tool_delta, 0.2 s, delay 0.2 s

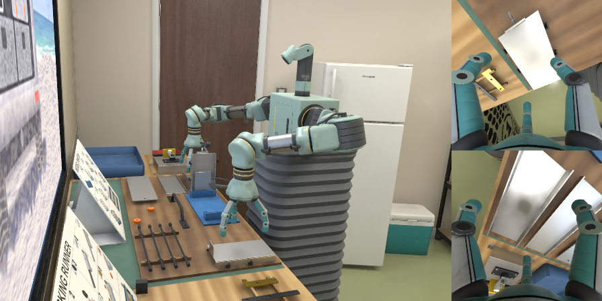R -131 508 1792, 0 100 0, -95 0 -32, 142, tips 0 -85 145, 73 42 145, -73 43 145. L 64 489 1083, -1 100 0, -31 -1 95, 117, tips 0 54 154, 62 -34 147, -65 -36 146. Base. Camera 611, 1 23 97, 100 -4 0

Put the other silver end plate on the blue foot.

R500500500t500500500i500500500m500500500 L500500504500500500515t500527493i508494500m495496500 B500500500
